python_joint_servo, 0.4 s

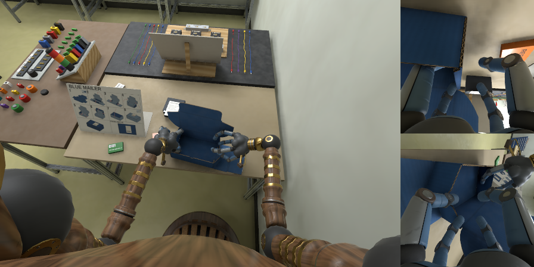R joints -19 1 21 85 57 -85 -50, 557 -13 96, 7 84 -54, 70 34 63, 64, tips 0 -38 176, 45 0 179, 0 45 179, -30 6 172. L joints -31 -18 25 105 6 -52 -38, 587 249 61, 61 -6 -79, -55 69 -47, 75, tips 0 47 179, 42 5 178, 1 -48 179, -47 0 179. Torso joints 572. Base. Camera 97 10 1020, 49 8 -87, 16 -99 0
right.servo_j([-0.332, 0.017, 0.359, 1.475, 1.003, -1.479, -0.873])
right.gripper.move(0.064)
right.move_thumb(0.000, -0.038, 0.176)
right.move_index(0.045, 0.000, 0.179)
right.move_middle(0.000, 0.045, 0.179)
right.move_ring(-0.030, 0.006, 0.172)
left.servo_j([-0.543, -0.306, 0.443, 1.836, 0.109, -0.900, -0.656])
left.gripper.move(0.075)
left.move_thumb(0.000, 0.047, 0.179)
left.move_index(0.042, 0.005, 0.178)
left.move_middle(0.001, -0.048, 0.179)
left.move_ring(-0.047, 0.000, 0.179)
torso.move(0.572)
base.move(0.000, 0.000, 0.000)

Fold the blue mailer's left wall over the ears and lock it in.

right.servo_j([-0.332, 0.017, 0.359, 1.455, 1.011, -1.470, -0.883])
right.gripper.move(0.072)
right.move_thumb(0.000, -0.046, 0.179)
right.move_index(0.046, 0.000, 0.179)
right.move_middle(0.000, 0.045, 0.178)
right.move_ring(-0.045, 0.000, 0.178)
left.servo_j([-0.519, -0.306, 0.398, 1.839, 0.033, -0.903, -0.555])
left.gripper.move(0.074)
left.move_index(0.046, 0.002, 0.178)
left.move_middle(-0.001, -0.047, 0.179)
